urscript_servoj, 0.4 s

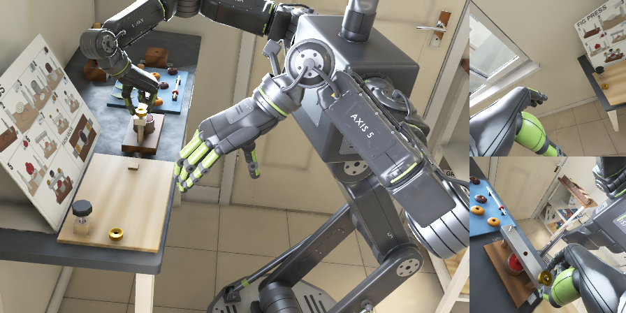R joints 99 26 -110 72 -57 110 35, 455 -195 121, -1 -3 -100, -99 -17 1, 13, tips 14 28 124, 15 67 125, 6 45 63, -10 42 56, -22 42 51. L joints 100 79 -60 116 87 -94 36, 407 359 325, 0 -1 -100, -100 0 0, 96, tips 15 12 123, 21 -106 124, 4 -106 125, -13 -107 122, -28 -104 102. Torso joints 432. Base. Camera 613 987 806, -28 -78 -56, -96 26 13
servoj([1.7348, 0.4516, -1.9171, 1.2492, -0.9961, 1.9250, 0.6136]) # right
rq_move(221) # right
set_thumb([0.014, 0.028, 0.124]) # right
set_index([0.015, 0.067, 0.125]) # right
set_middle([0.006, 0.045, 0.063]) # right
set_ring([-0.010, 0.042, 0.056]) # right
set_little([-0.022, 0.042, 0.051]) # right
servoj([1.7407, 1.3786, -1.0524, 2.0290, 1.5143, -1.6492, 0.6276]) # left
rq_move(0) # left
set_thumb([0.015, 0.012, 0.123]) # left
set_index([0.021, -0.106, 0.124]) # left
set_middle([0.004, -0.106, 0.125]) # left
set_ring([-0.013, -0.107, 0.122]) # left
set_little([-0.028, -0.104, 0.102]) # left
set_torso([0.432])
set_base([0.000, 0.000, 0.0000])

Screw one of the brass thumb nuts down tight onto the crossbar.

servoj([1.7342, 0.6071, -1.9103, 1.2698, -0.7890, 1.6807, 1.1178]) # right
rq_move(255) # right
set_thumb([0.018, 0.039, 0.122]) # right
set_index([0.017, 0.052, 0.121]) # right
set_middle([0.006, 0.044, 0.063]) # right
set_ring([-0.010, 0.043, 0.055]) # right
set_little([-0.021, 0.041, 0.052]) # right
servoj([1.7376, 1.3821, -1.0538, 2.0311, 1.5137, -1.6447, 0.6270]) # left
set_torso([0.433])
set_base([0.000, 0.000, -0.0003])
